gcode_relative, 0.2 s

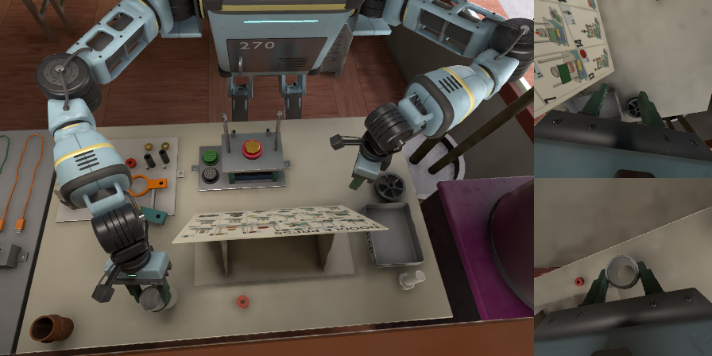R 715 -308 121, 46 8 -88, -10 -98 -15, 50. L 459 183 143, 0 0 -100, -91 42 0, 54. Base. Camera 808 -98 866, -44 6 -90, 7 100 4

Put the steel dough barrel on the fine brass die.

T1 G91 G1 X-16.3 Y-6.4 Z17.4 A2.2 B4.0 C-7.1 S40.1
